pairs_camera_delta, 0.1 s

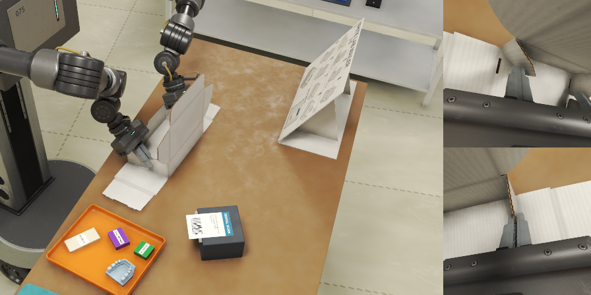R -211 45 1628, 54 76 36, -44 62 -65, 3. L -107 -70 1747, 29 92 26, -38 35 -86, 0. Base. Camera 2067, 7 -70 -71

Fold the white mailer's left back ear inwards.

R: position x=+0 y=+0 z=+2 rotation rx=-0.1 ry=-0.1 rz=-0.2 grip=-3 | L: position x=-3 y=-38 z=+28 rotation rx=-0.8 ry=-3.3 rz=+8.8 grip=+1 | base forward=+0 left=+0 turn_left=+0.0
